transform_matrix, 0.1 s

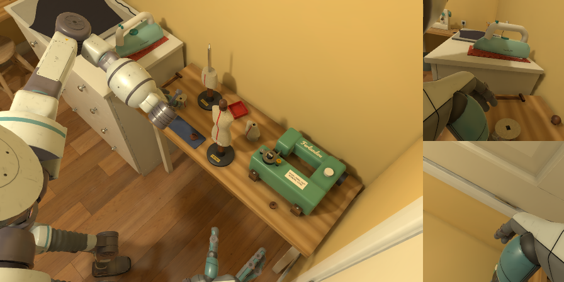R 641 -82 1023, 50 86 12, 86 -51 1, 119, tips 21 -14 152, 30 130 154, 6 130 155. L 466 605 854, 45 49 -75, 73 -68 0, 64, tips 21 -16 153, 34 -100 155, 9 -100 154. Base. Camera 544 -291 1930, 6 52 -85, 99 -10 0
right matrix: -0.068 0.863 0.500 0.641 -0.100 -0.505 0.857 -0.082 0.993 0.008 0.121 1.023; gripper: 0.119; thumb: 0.021 -0.014 0.152; index: 0.030 0.130 0.154; middle: 0.006 0.130 0.155
left matrix: 0.503 0.735 0.454 0.466 0.550 -0.678 0.488 0.605 0.666 0.004 -0.746 0.854; gripper: 0.064; thumb: 0.021 -0.016 0.153; index: 0.034 -0.100 0.155; middle: 0.009 -0.100 0.154
base: 0.000 0.000 0.000

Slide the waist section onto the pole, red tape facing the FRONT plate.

right matrix: -0.068 0.863 0.500 0.641 -0.100 -0.505 0.857 -0.082 0.993 0.008 0.121 1.022
left matrix: 0.505 0.734 0.454 0.468 0.550 -0.679 0.486 0.608 0.665 0.004 -0.746 0.849; gripper: 0.060; thumb: 0.021 -0.019 0.153; index: 0.034 -0.097 0.155; middle: 0.009 -0.097 0.154
